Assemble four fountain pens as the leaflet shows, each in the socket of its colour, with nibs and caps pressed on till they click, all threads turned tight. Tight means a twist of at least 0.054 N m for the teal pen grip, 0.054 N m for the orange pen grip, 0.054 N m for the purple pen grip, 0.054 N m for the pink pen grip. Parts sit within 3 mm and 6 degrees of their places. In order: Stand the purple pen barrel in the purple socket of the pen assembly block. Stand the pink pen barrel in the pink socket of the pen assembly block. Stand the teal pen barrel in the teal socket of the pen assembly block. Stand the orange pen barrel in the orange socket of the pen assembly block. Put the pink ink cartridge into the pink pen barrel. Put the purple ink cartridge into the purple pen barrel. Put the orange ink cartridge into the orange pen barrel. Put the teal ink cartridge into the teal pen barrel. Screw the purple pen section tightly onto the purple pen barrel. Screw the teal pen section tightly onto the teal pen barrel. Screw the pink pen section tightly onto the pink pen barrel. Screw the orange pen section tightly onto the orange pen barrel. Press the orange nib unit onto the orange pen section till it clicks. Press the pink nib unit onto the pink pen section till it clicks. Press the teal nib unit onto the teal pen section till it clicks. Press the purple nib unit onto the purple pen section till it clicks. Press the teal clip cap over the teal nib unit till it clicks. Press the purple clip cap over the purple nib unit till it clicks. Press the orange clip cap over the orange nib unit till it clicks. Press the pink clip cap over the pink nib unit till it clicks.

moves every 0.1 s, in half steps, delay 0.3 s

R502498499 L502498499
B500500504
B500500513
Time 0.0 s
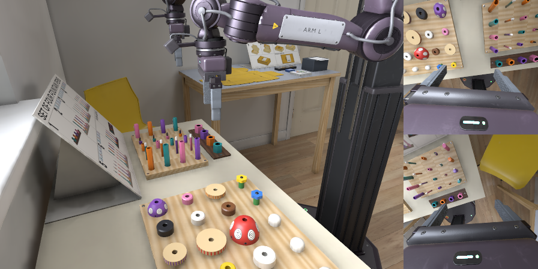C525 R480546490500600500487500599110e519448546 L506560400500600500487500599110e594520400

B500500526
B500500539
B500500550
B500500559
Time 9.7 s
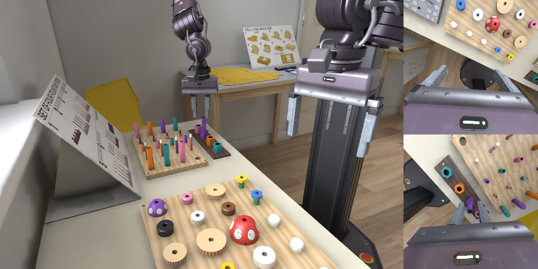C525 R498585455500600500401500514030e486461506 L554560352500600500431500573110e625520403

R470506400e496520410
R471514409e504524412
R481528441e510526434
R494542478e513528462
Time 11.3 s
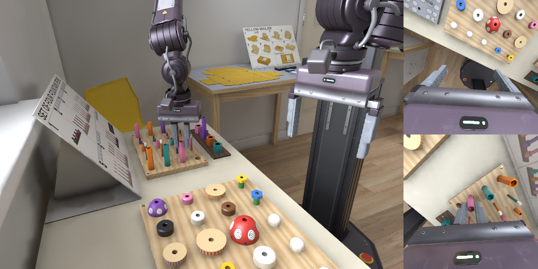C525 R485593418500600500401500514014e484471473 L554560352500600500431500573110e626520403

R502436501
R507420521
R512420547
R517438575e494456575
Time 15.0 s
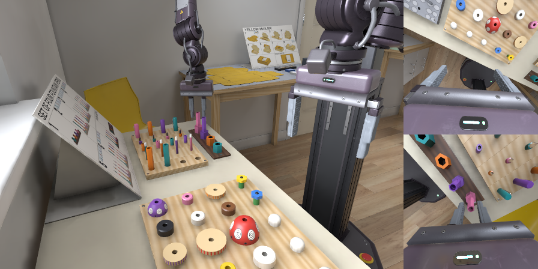C525 R496592476500600500401500514030e491459518 L554560352500600500431500573110e625520403

R491442473
R480440438
R472454413e471500455
R468472400
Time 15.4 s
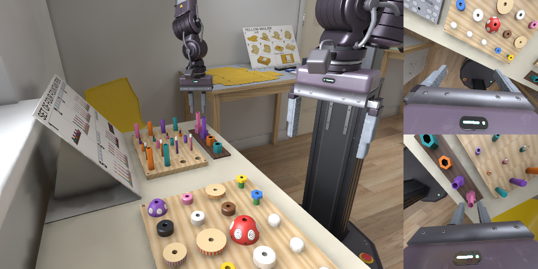C525 R495586476500600500401500514030e493457521 L554560352500600500431500573110e625520403

R465486395
R467494395
R468498398
R468502398
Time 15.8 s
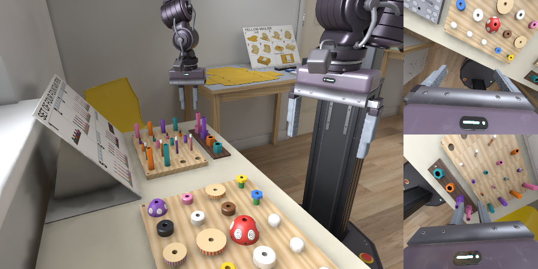C525 R488578456500600500401500514030e488456513 L554560352500600500431500573110e625520403

R468510398e485520396
R468518398
R471532411
R478546430
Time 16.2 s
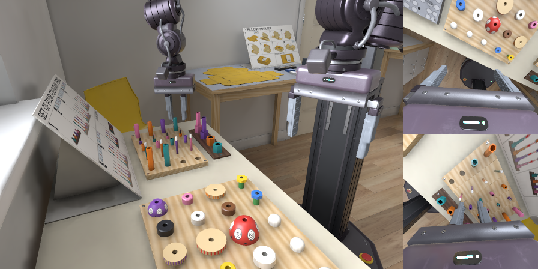C525 R480578432501600500401501515030e482461494 L554560352500600500431500573110e625520403

R487550457
R497548487
R502532501
hold
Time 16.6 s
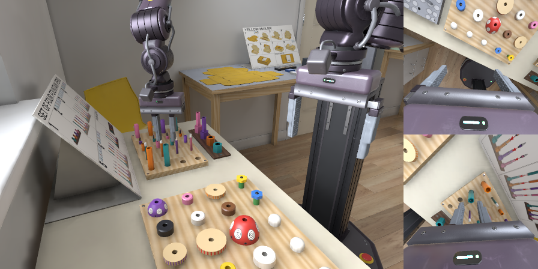C525 R474587414501600500401501514030e483468472 L554560352500600500431500573110e626520403

hold
hold
R502498501499500502470
hold
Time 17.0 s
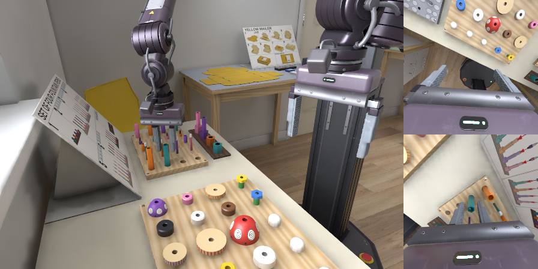C525 R474593414500600500401500514030e485473468 L554560352500600500431500573110e626520403

R501498502500500500500
hold
hold
hold
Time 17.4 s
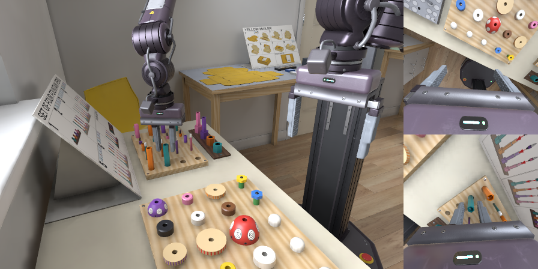C525 R474593414500600500401500514026e485473468 L554560352500600500431500573110e626520403

hold
R502478499
R506454502
R532446519e485466533
R567450543e486468550
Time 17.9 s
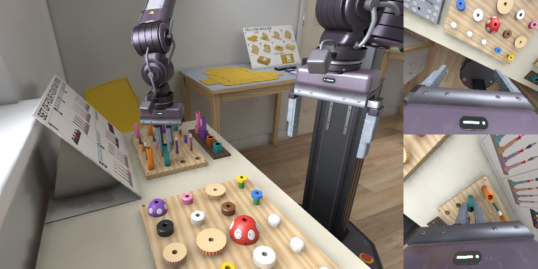C525 R474593414500600500401500514014e485473468 L554560352500600500431500573110e626520403

R586458555e492478560
R592466557e497486555
R594476557e502494546
R594486557e503498540
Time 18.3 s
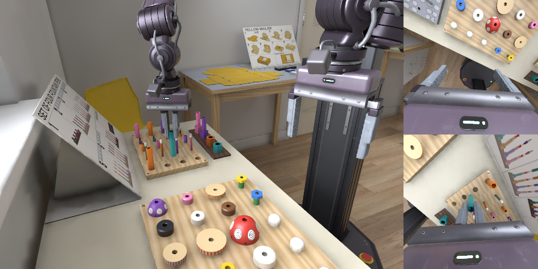C525 R481582418500600499401500514014e482466477 L553560352500600500431500573110e626520403

R585508553
R573528543
R546534527
R518526509
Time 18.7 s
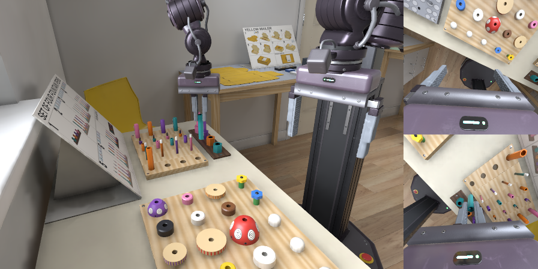C525 R501577431500600500401500514014e482464489 L554560352500600500431500573110e625520403

R504514501
hold
hold
hold
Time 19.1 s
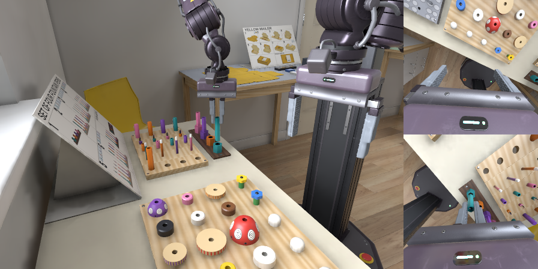C525 R511583437500600500401500514014e483468491 L554560352500600500431500573110e625520403

R502508501
R502520501
R502536501
R502544499
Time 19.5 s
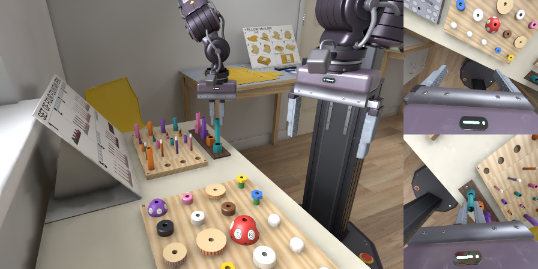C525 R511584437500600500401500514014e483468491 L554560352500600500431500573110e625520403

R502528501
hold
hold
R502498501
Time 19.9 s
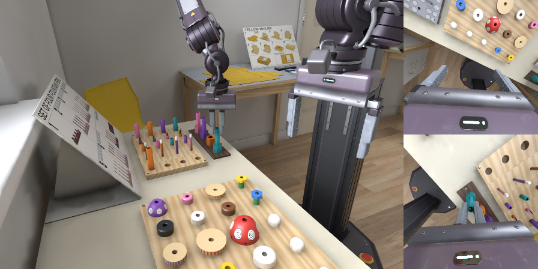C525 R511592437500600500401500514014e484472488 L554560352500600500431500573110e625520403

hold
hold
hold
R502498501500500500516
hold
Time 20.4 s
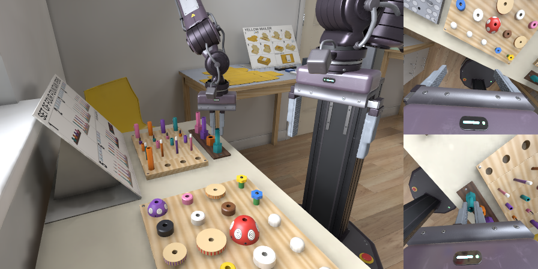C525 R511592437500600500401500514014e485473488 L554560352500600500431500573110e625520403

hold
hold
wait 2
R502490499
R502470499
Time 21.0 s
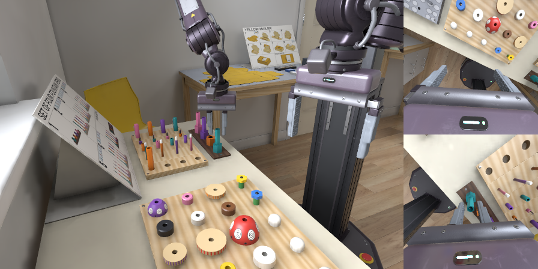C525 R511592437500600500401500514030e485473488 L554560352500600500431500573110e625520403

R490452493
R456450473
R427458457
R413470449e490478470
